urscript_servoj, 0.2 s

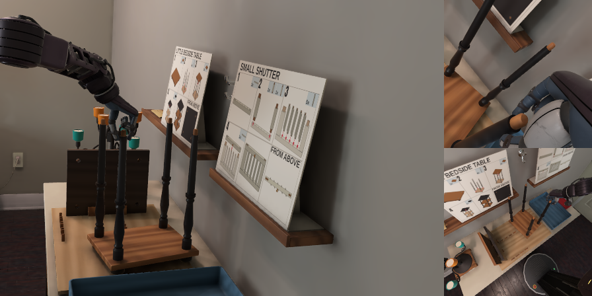R joints 101 61 -112 120 57 -54 59, 490 -190 415, -1 -1 -100, 97 22 -1, 11, tips 12 24 104, 13 58 105, 6 37 54, -8 35 48, -18 34 44. Torso joints 900. Base. Camera 271 -1473 707, 36 91 -23, 93 -35 9
servoj([1.7712, 1.0664, -1.9593, 2.0942, 0.9969, -0.9400, 1.0226])
rq_move(220)
set_thumb([0.012, 0.024, 0.104])
set_index([0.013, 0.058, 0.105])
set_middle([0.006, 0.037, 0.054])
set_ring([-0.008, 0.035, 0.048])
set_little([-0.018, 0.034, 0.044])
set_torso([0.900])
set_base([0.000, 0.000, 0.0000])

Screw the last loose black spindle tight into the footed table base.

servoj([1.8185, 1.0935, -2.0230, 1.9654, 1.4131, -0.6916, 0.2890])
rq_move(212)
set_thumb([0.012, 0.022, 0.104])
set_middle([0.006, 0.037, 0.058])
set_ring([-0.008, 0.034, 0.052])
set_little([-0.018, 0.034, 0.046])
set_base([0.000, 0.000, 0.0003])
